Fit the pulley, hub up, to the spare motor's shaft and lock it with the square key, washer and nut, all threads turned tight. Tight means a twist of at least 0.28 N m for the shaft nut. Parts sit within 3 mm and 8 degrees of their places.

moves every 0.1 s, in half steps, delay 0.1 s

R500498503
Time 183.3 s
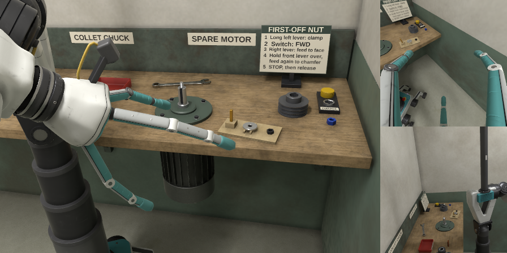C531 R491578364565566538521533408175t500404700i583548700m417548700e384597340

B502498505
B506493518
B512485535
B518479551
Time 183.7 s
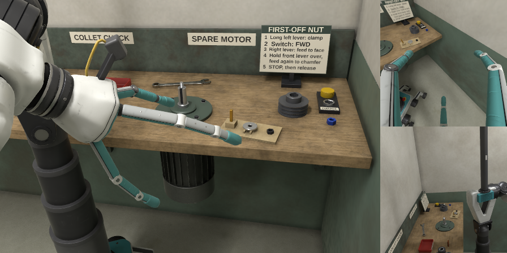C531 R495578367564565540524533409175t500404700i583548700m417548700e388597339

B523474563
B525472569
B525473569
B523476563
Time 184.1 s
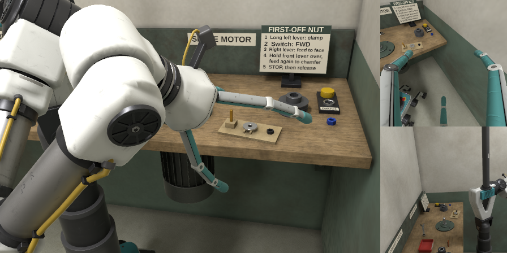C531 R522579377556565551539533414175t500404700i583548700m417548700e418597332

B519481552
B513487536
B506494518
hold
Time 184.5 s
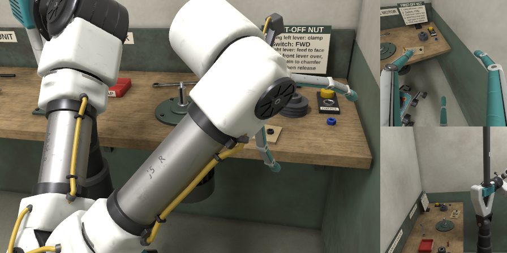C531 R541579389548566558550533420175t500404700i583548700m417548700e447597330

hold
hold
hold
hold
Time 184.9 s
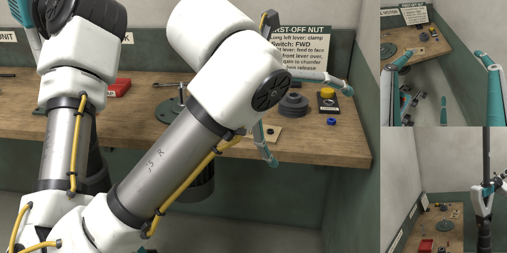C531 R539578390549566558551533420175t500404700i583548700m417548700e448597331

hold
hold
hold
hold
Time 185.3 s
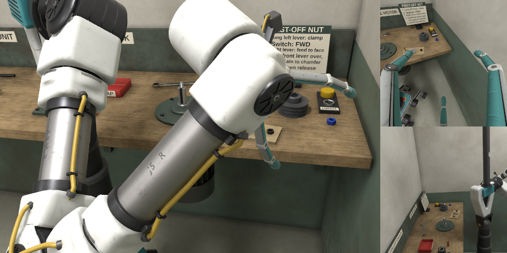C531 R540578389548565558551533420175t500404700i583548700m417548700e448597330

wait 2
R501500506503500501500
R505502513504500502500
R510504522507500505500e517514509
R515506530510500506500e526518513
R520508537514500508500e532524519
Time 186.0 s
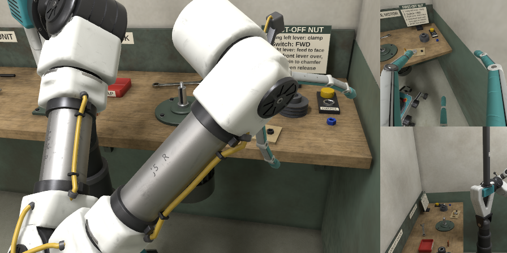C531 R541579391547565560550536421175t500404700i583548700m417548700e450599331

R525510546518500510500e536526523
R528510556519500512500e543528526
R530512566521498513500e550532531
R533512576522498515500e557534534
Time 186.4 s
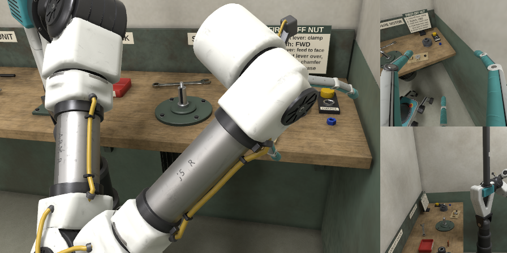C531 R545581399543561566548547426175t500404700i583548700m417548700e457603335

R533510585525496518500e564534539
R535508595524496521500e571532542
R534506605525494523500e577528548
R533504615523494524500e580528553
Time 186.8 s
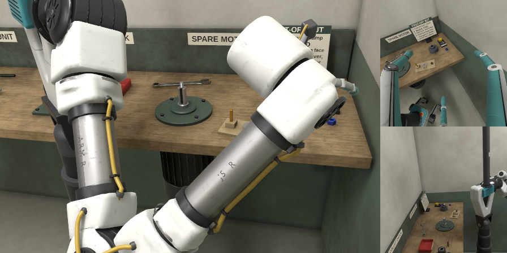C531 R549582412537556574544560433175t500404700i583548700m417548700e466607340

R529502624521492525500e584524557
R525498634518492527500e589520561
R517496640516490528500e593514564
R512492646513490530500e595508567
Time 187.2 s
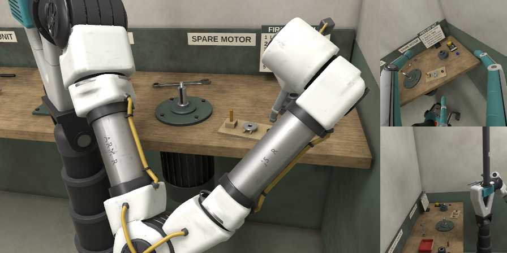C531 R554583433525551582537574443175t500404700i583548700m417548700e480611349

R505490650510490529500e596500569
R498488652505490527500e597492571
R490488652500488528500e595484572
R481488650496490525500e595476572
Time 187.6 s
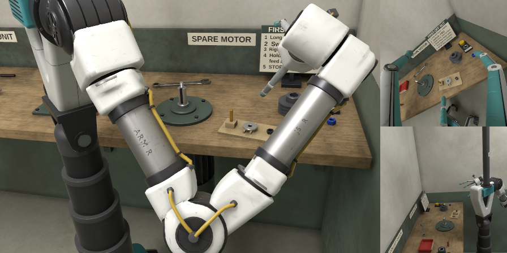C531 R555582458512549586526582450175t500404700i583548700m417548700e497611361

R476488649493490523500e593468571
R470492643489492520500e592460569
R468494635483494519500e588450567
R466500624480498517500e583444563
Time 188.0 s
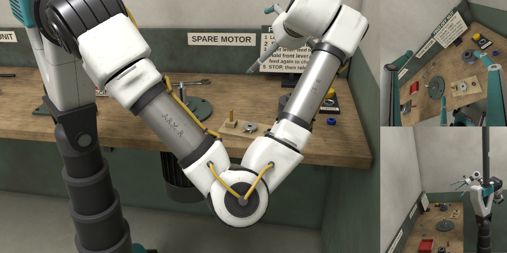C531 R551581483499553585517583448175t500404700i583548700m417548700e514606373

R467506614479502515500e577436557
R470512603477504511500e573432550
R475518591475508508500e568426546
R479520579473510505500e565422543
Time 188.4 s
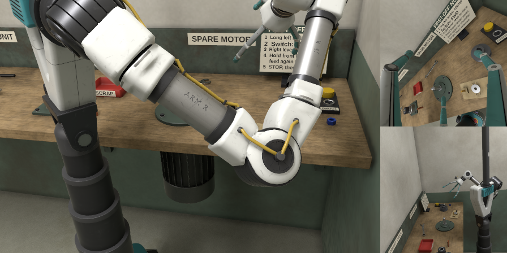C531 R546582502493563577510577437175t500404700i583548700m417548700e528596384

R487526565472514500500e557418538
R495528554471516498500e552416534
R506530543473518497500e546416527
R514530531474520495500e541416522
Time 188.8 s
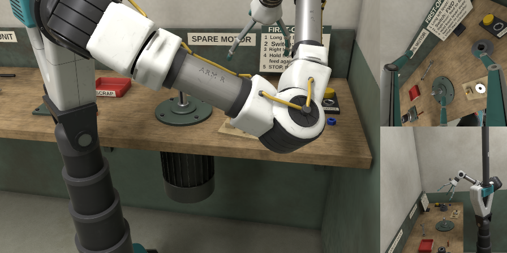C531 R544588514497575566504566425175t500404700i583548700m417548700e539582392

R524532521477522493500e534418515
R530530512478524490500e529422513
R537528504480526489500e525424511
R540522497481526488500e521428508
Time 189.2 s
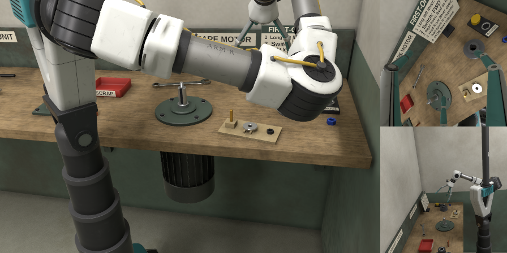C531 R549594517507584554496555416175t500404700i583548700m417548700e545568397

R546520492484524489500e516432504
R546516487484524489500e514436504
R546512484487522489500e510442501
R543510482488522488500e508448498
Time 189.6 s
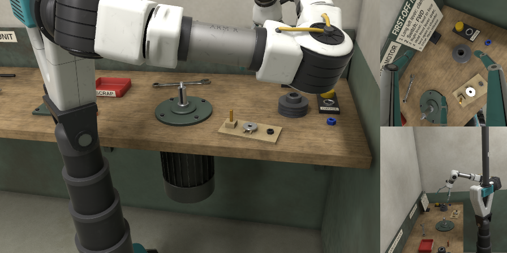C531 R558598516520588543486546412175t500404700i583548700m417548700e549556399

R540506481491518489500e505456497
R536504481492516491500e504462495
R532502484493514492500e503470494
R525500488494512494500e502474496
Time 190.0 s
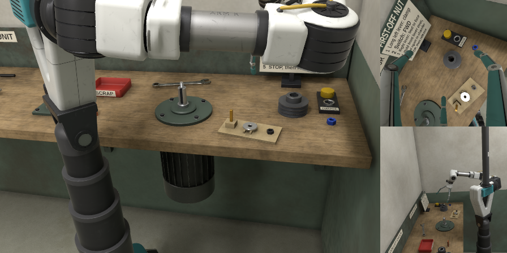C531 R566600512530589535479542412175t500404700i583548700m417548700e550548399

R518500492e501484497
R509498495498506497500
hold
hold
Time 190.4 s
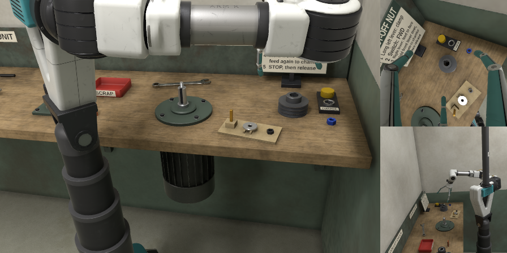C531 R570601510534589531475541412175t500404700i583548700m417548700e550544399

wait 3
R496496500
R494496501
hold
hold
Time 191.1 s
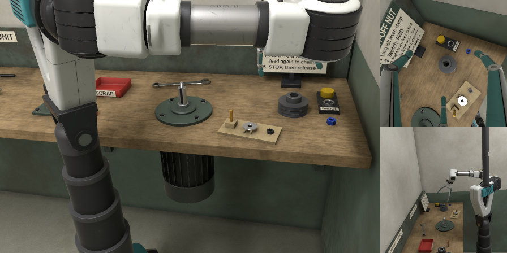C531 R570601510535588531475541412175t500404700i583548700m417548700e550544399

hold
R500502504492500510500t500502500i498499500m502499500
R508512509482500520500t500508500i493496500m507496500
R519536521469502534500t500512500i490494500m510494500
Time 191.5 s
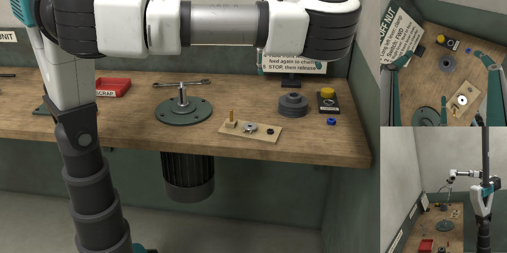C531 R570601510533590529474538411175t500406700i581547700m419547700e550544400

R528564532463504543500t500511500i490495500m510495500
R534592538464506542500t500511500i491495500m510495500
R535608540472506535500t500511500i491495500m509495500
R531604533479506524500t500511500i491494500m509494500
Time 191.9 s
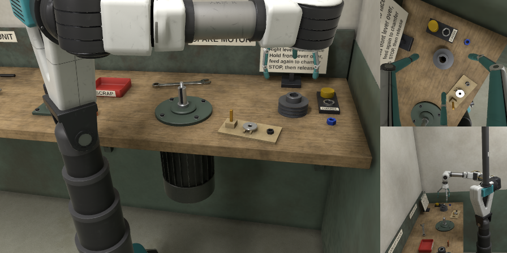C531 R574613514511599510466513407143t500422700i568539700m433539700e550546417

R523588524487504517500t500511500i491494500m509494500
R513564514490502511500t500511500i490494500m509494500
R507540508t500511500i490495500m510495500
R502522503t500511500i490495500m510495500
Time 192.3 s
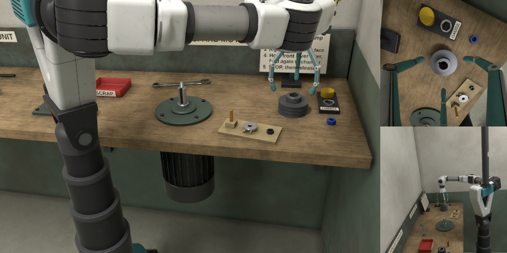C531 R577628517500600501463500407113t500438700i555531700m445532700e546552432

R498512501t500511500i490494500m510494500
Rt500511500i490494500m510494500
Rt500511500i490494500m510494500
Rt500505499i493496499m507496499
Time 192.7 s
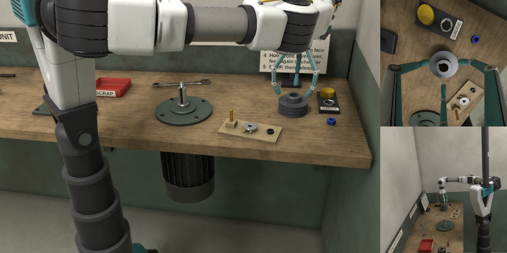C531 R577630517500600500463500407083t500453700i542524700m458524700e545553434

Rt500519496i477487495m523487495
Rt500503500i497498500m503498500
Rt500496501i505503501m495503501
hold
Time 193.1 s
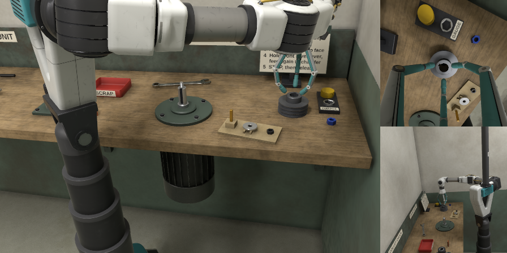C531 R577630517500600500463500407057t500463699i529517698m470517698e545553434

hold
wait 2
R497502499
R499508498
R499516498
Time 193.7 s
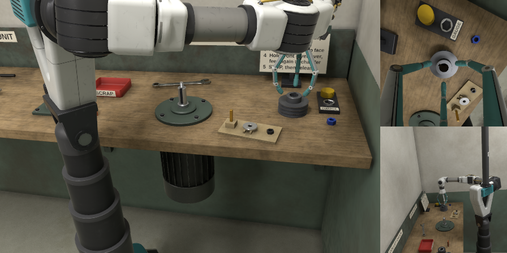C531 R577630517500600500463500407071t500458699i536521699m464521699e545553434

R499522498
R497524499
R496524500
R496518500
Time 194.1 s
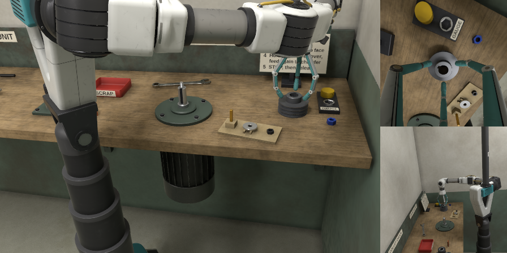C531 R578635517500600500463500407071t500458699i536521699m464521699e545555434

R498512501
R498506501
hold
hold
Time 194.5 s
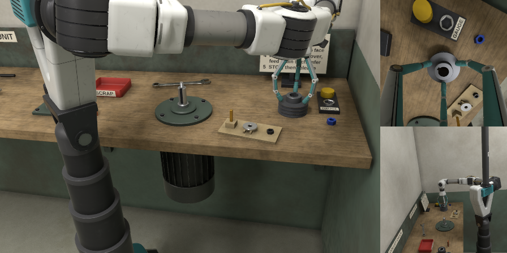C531 R578637517500600500463500407071t500458699i536521699m464521699e545556434

hold
Rt500502500i498499500m502499500
Rt500505500i496498500m504498500
hold
Rt500505500i496498500m504498500
Rt500504500i496498500m504498500
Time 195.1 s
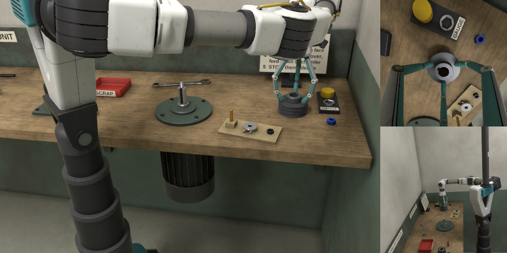C531 R578637517500600500463500407063t500462699i533519699m467519699e545556434

Rt500504500i496498500m504498500
Rt500504500i496498500m504498500
Rt500504500i496498500m504498500
Rt500504500i496498500m504498500
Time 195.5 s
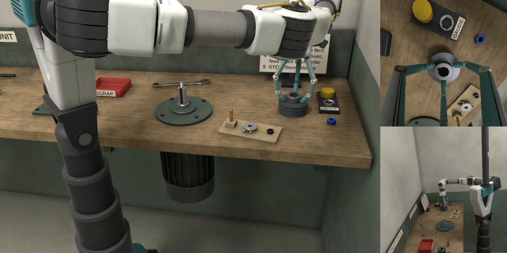C531 R578637517500600500463500407051t500468699i528516699m472516699e545556434

Rt500504500i497497500m503498500
Rt500499500i501500500m503497500
Rt500507498i492495498m508495498
Rt500523493i472484490m526485490
Rt500536487i456475480m542476480
Rt500539485i452472476m547473476
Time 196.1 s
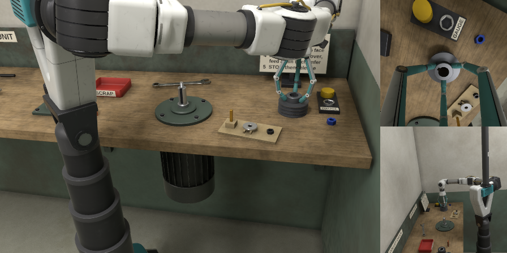C531 R578637517500600500463500407043t500472698i524515699m476514699e545556434

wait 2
R496490498
R495480499
R487462498500492500500
R475438501500480500500
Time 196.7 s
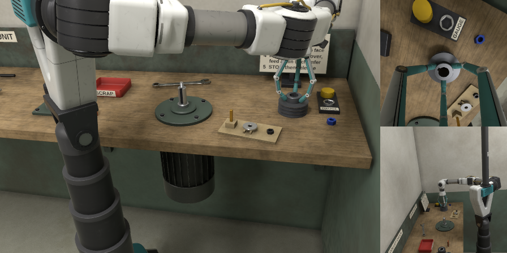C531 R578637517500600500463500407042t500473698i524515699m476514699e545556434

R453414507502454499500
R427402510502430499500
R405398512500408500500
R393408512500396500500
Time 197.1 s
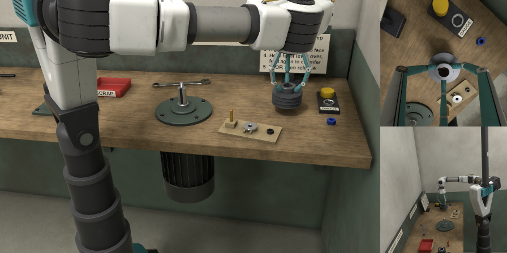C531 R570626518500600500490500400042t500473698i524515699m476514699e546552432

R389422512500388500500
R389436512500386500500
R389446512498386501500
R389448512498386501500
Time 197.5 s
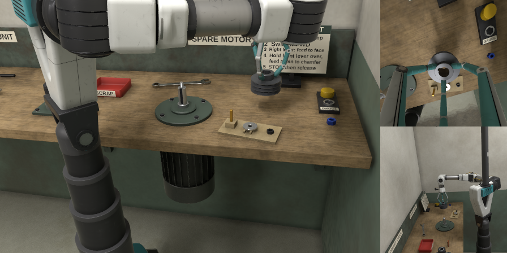C531 R552616520500600500552500415042t500473698i524515699m476514699e547547431

R386452511498386501500
R386456511500386500500
R388458510500388500500
R389460512500388500500
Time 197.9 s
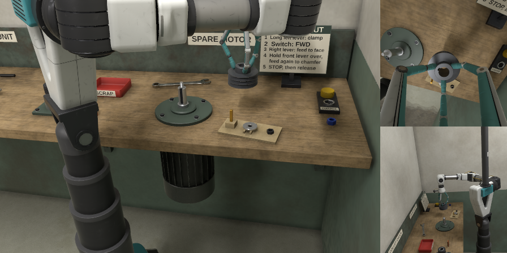C531 R534610522501600500594499465042t500473698i524515699m476514699e546544434

R389464512499386503500
R389466512499386503500
R388470510500386500500
R388472510500386500500
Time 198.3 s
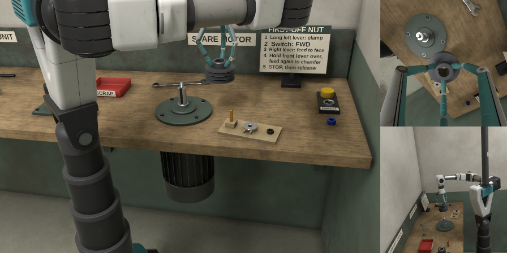C531 R516606524500600500595500530042t500473698i524515699m476514699e545542440

R388476510500386500500
R390482511500388500500
R397494510500394500500
R408506510500406500500
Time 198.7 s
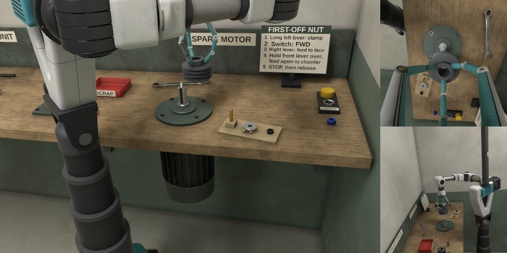C531 R498604526501600500557499582042t500473698i524515699m476514699e541541448

R431518505498430501500
R455524503498456501500
R478522501501478502500
R488516500
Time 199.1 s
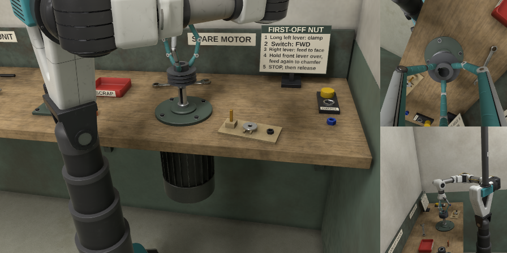C531 R487609527500600500521500598042t500473698i524515699m476514699e538543454

R495508499
R496500498500500500500
R496494500
hold
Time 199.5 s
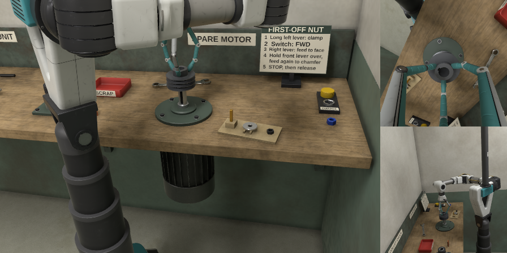C531 R486612527500600500518500598042t500473698i524515699m476514699e538545454

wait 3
R497488499
R499490498502500499500
R499492498502502499500
R498494497
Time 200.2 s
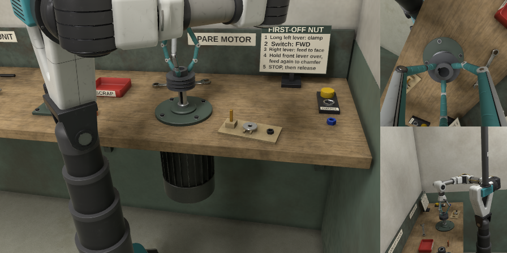C531 R486612527500600500518500598042t500473698i524515699m476514699e538545454

R496498498502502499500
R496502498
R497504499
R497502499
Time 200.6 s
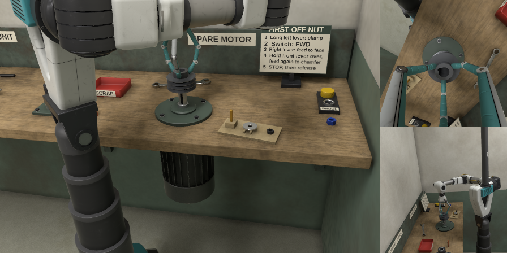C531 R487614527500600501519499598042t500473698i524515699m476514699e538546453

hold
hold
hold
hold
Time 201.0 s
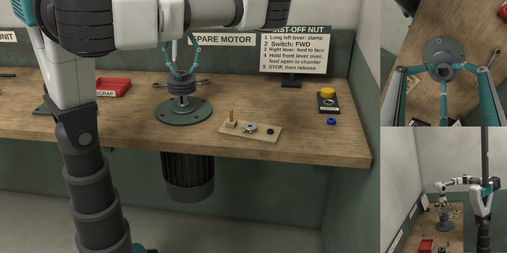C531 R487616527500600501520499598042t500473698i524515699m476514699e538547453

R496494500
R496502500
R496518500
R497530499
R497538499
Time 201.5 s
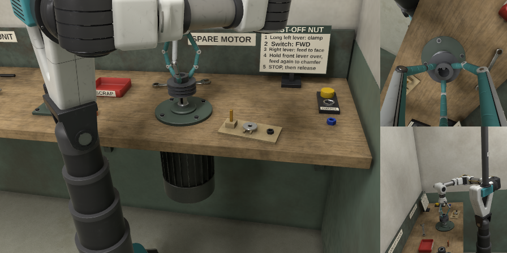C531 R487619527500600501520499598042t500473698i524515699m476514699e538548453

R497538499
R496530500
R496522500
R496510500
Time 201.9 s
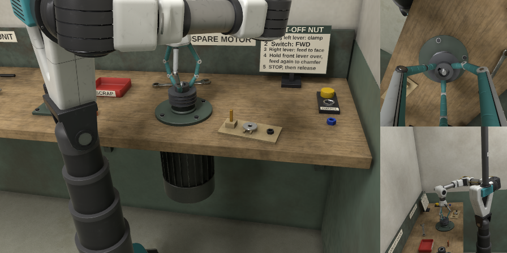C531 R487627527500600501520499598042t500473698i524515699m476514699e537552453

R497502499
hold
hold
R498502501t500519494i475485491m525486491
